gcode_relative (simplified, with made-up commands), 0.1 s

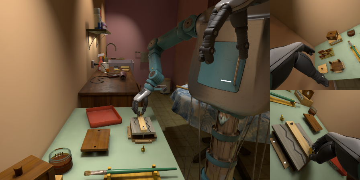R 311 -312 886, 0 0 -100, 100 -5 0, 9, tips 16 34 124, 24 59 125, 7 57 125. L 445 247 1254, 0 0 -100, -100 0 0, 96, tips 15 12 123, 21 -106 124, 4 -106 125. Base. Camera 766 469 1279, -46 -85 -28, -88 47 1

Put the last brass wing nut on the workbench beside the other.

T1 G91 G1 X0.0 Y0.0 Z0.0 A0.0 B0.0 C0.0 S0.0
